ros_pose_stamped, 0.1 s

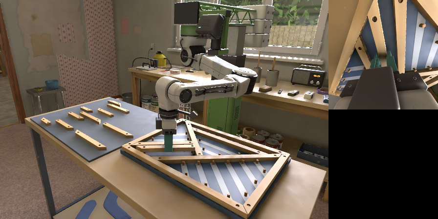R 772 219 50, 0 0 -100, -71 -71 0, 21. Base. Camera 1324 698 468, -69 -63 -35, -67 74 0
pose: {position: {x: 0.7718, y: 0.2187, z: 0.0502}, orientation: {x: 0.924, y: -0.382, z: -0.001, w: 0.001}}
gripper: {position: 0.0210}
base: {forward: 0.0000, left: 0.0000, turn_left: 0.000}

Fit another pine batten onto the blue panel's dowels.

pose: {position: {x: 0.7720, y: 0.2188, z: 0.0438}, orientation: {x: 0.924, y: -0.382, z: -0.001, w: 0.001}}
gripper: {position: 0.0000}
